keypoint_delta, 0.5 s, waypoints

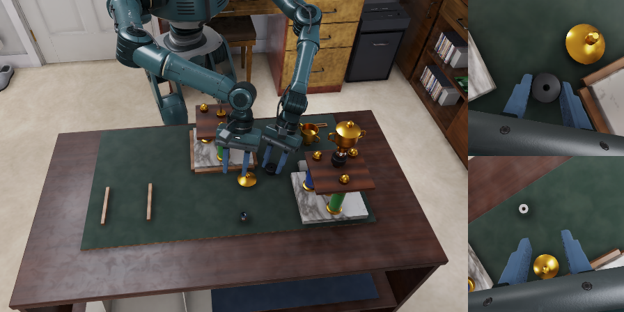R -2 783 632, -10 93 -36, -98 -2 22, 41. L 114 894 733, -29 85 -44, -84 0 54, 37. Base. Camera 925, 0 76 66, 100 1 0

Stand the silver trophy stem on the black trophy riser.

R492570447563480499569480429 L500494500508501495493501505 B500500500
